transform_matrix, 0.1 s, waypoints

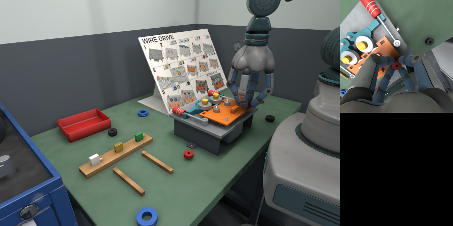R 281 -77 112, -1 0 -100, -100 0 1, 22, tips 0 -20 158, 21 0 159, 0 22 158, -20 0 159. Base. Camera 133 524 364, 52 -72 -45, -82 -58 -1
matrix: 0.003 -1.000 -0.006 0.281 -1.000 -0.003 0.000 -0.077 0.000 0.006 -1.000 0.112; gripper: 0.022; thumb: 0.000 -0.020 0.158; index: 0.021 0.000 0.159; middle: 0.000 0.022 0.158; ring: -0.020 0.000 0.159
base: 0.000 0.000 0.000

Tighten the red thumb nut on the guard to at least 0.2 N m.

matrix: -0.156 -0.988 -0.004 0.280 -0.988 0.156 0.000 -0.077 0.000 0.004 -1.000 0.111; gripper: 0.006; thumb: 0.000 -0.009 0.152; index: 0.004 0.000 0.149; middle: 0.000 0.005 0.150; ring: -0.002 0.000 0.149
base: 0.000 0.000 0.001
